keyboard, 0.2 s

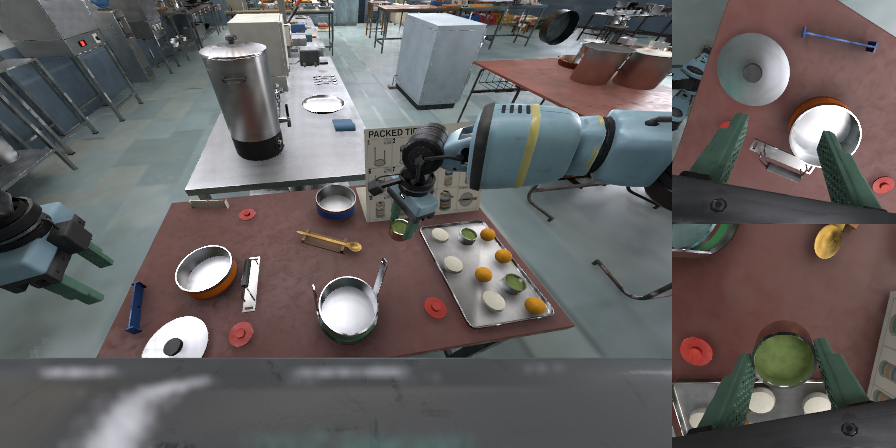R 161 419 362, 0 100 0, -37 0 93, 51. L -400 341 179, 0 100 1, -38 -1 92, 60. Base. Head 0 49. Camera 588, 0 75 66, 100 0 0

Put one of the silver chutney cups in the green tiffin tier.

R> a50 r9 s20 e4 x10
